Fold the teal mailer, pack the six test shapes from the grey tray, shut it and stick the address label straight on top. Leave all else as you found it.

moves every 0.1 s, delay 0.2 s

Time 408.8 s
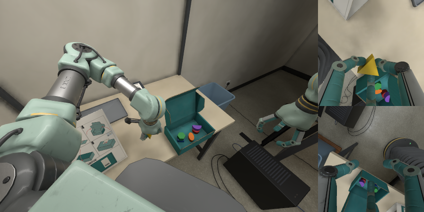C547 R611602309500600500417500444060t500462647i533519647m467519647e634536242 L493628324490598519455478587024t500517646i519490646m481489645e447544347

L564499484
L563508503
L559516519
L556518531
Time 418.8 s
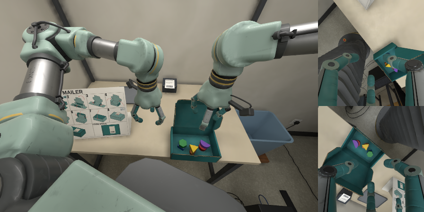C547 R541582314500600500400500493064t500460647i535520647m465520647e597504277 L492592323500600500519500598060t500538646i533481647m467481647e424531338

B518453566
B516459558
B513465549
B510472539
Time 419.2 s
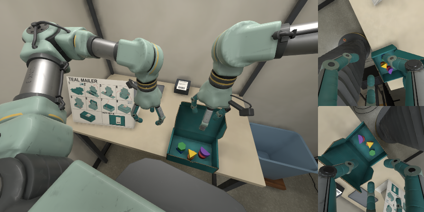C547 R540582313500600500400500493064t500460647i535520647m465520647e596504275 L492592323500600500519500598060t500538646i533481647m467481647e423530339

B507479529
B505486518
B502494508
hold
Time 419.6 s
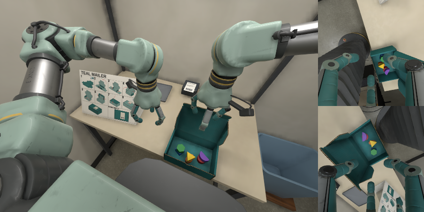C547 R540582313500600500400500493064t500460647i535520647m465520647e595504274 L492592323500600500519500598060t500538646i533481647m467481647e423530340

hold
hold
hold
hold
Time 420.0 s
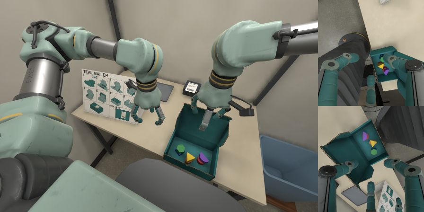C547 R541582313500600500400500493064t500460647i535520647m465520647e596504273 L492592323500600500519500598060t500538646i533481647m467481647e425530340

hold
hold
hold
hold
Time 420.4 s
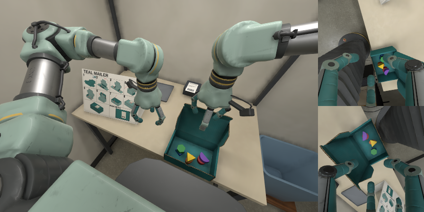C547 R541582313500600500400500493064t500460647i535520647m465520647e595504273 L492592323500600500519500598060t500538646i533481647m467481647e424530340

R511499519499500501500 L504509514499504501500
R522500539497500502500 L508519529498507501500
R532501556496500502500 L512528542496510502500
R536502562495500502500 L512531546496511502500
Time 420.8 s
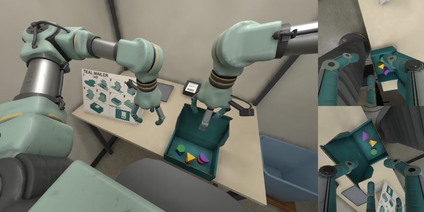C547 R542582316500600499400500493064t500460647i535520647m465520647e596506275 L493593325500600499521501598060t500538646i533481647m467481647e425533341

R536502563495500502500 L512532547496512502500
R534504560495500502500 L511531546497512501500
R526517547496500502500 L511531545496512501500
R518531531497500502500 L510529542497511500500
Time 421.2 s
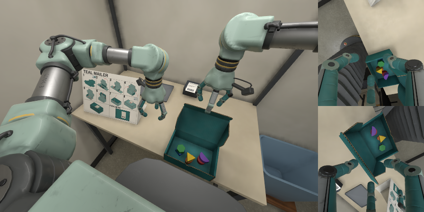C547 R553583336497600493400496493064t500460647i535520647m465520647e592516282 L497604340497600494533507594060t500538646i533481647m467481647e429543343

R508537512497500502500 L507521530498508500500
R501532496e500521507
R492520480
R487509468
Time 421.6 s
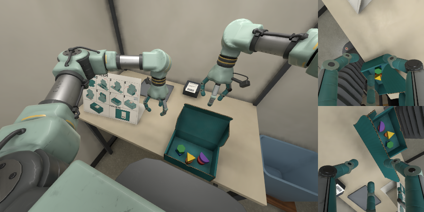C547 R559592346494599488400493493064t500460647i535520647m465520647e590527287 L500613352496599490543511590060t500538646i533481647m467481647e433551344

R483504460
R482504459501500499500 L501498498
R482507459502500499500
R482510460502500499500 L504501500
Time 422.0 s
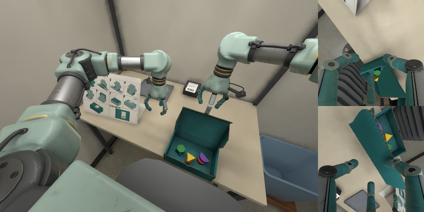C547 R555596337494599488400493493064t500460647i535520646m465520647e595524284 L500613353496599491544510589060t500538646i533481647m467481647e433551345

R483512461503500499500 L519510502499500501500
R483514462503500499500 L536521505
R485515465505500498500 L551531507498500501500
R488515469506500498500i500502501e501496498 L557535508
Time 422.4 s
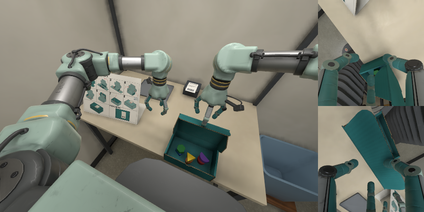C547 R549600325496600491400495493063t500460647i534519646m465520647e599522281 L503615354496599490544511589060t500538646i533481647m467481647e439553346

R489515473507500497500 L558535505499500501500
R489515475508500497500 L558534500499500501500
R489515477508500496500 L558533492
R491516479509500496500i501500500 L558531484499500500500
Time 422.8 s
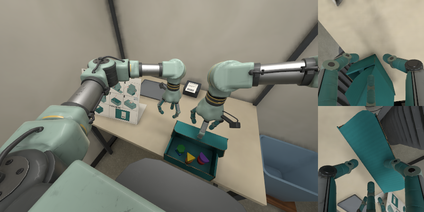C547 R544605316499600498400499493064t500460647i534521647m465520647e598520280 L520626356494599488543514589060t500538646i533481647m467481647e458561346

R492515482509500496500 L557528476
R494515485509500496500 L555526470499500500500
R495515487509500495500i502501500 L550526467
R496516490510500495500 L542527467499500501500
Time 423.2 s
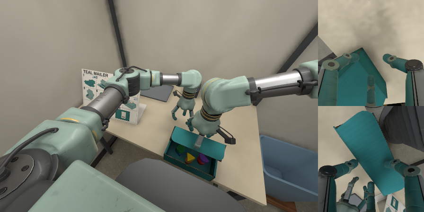C547 R541611310504600508400504493063t500460647i534520647m465520647e596519281 L539637351493599486543516589060t500538646i533481647m467481647e477568342

R496516491510500495500i502500500 L525527472
R496517493510500496500 L510525478
R497519494510500496500i501498500 L500517487
R498521496510500495500t500500499i500498500
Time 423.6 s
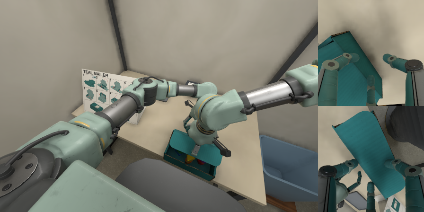C547 R540616307509598518401510494065t500460647i536522647m465520647e591520285 L551646342492598485543517589060t500538646i533481647m467481647e488575336

R499523499510500495500i499497500
R501524502509500495500i498497500
R502525503509500495500i497496500 L500499499
R503524503510500495500t500502500i496497500m504498499
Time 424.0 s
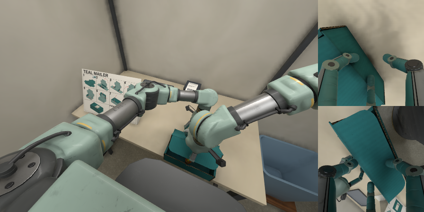C547 R539623307514595528401516496066t500460646i538522647m465520647e586525289 L551650339492599485543517589060t500538646i533481647m467481647e488577336

R501524499512500494500t500506499i492495499m509496498
R499524495514500493500
R497524491517500492500t500503500i493496499m506498499e465539517
R495522489516500492500t500499500i496497499m502500500e469545515
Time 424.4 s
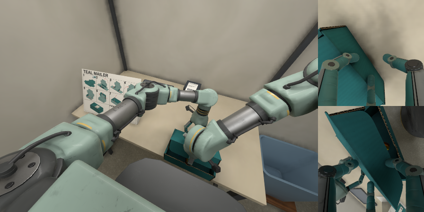C547 R540630307519590538402522498061t500464646i536521647m468517646e579532294 L551650340492599485543517589059t500538646i533481647m467482646e488577336

R495515491507500497500i497498499m501501500e498539506
R497507494494500503500t500497501i498499500m500502501e528527494 Lm500498500
R499502496484500507500i498499500m500504501e548515486 L500499499500500500500
R500502496480500509500t500498501m500504501e549507484 L500499498
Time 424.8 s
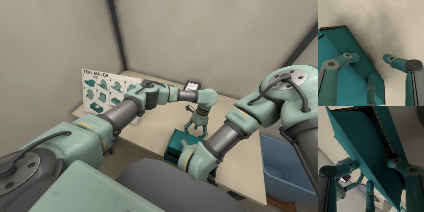C547 R539637305525583550404528501061t500463646i538521646m468515646e575544297 L552649339492599485543517589059t500538646i533482647m467482646e489576336

R499505495478500510500m500504500
R498509495478500511500i497498500 Lm499498501
R496515493478500511500t500499500i496498500m500504500
R495519492479499510500i498499500m499504501 Lm499500500
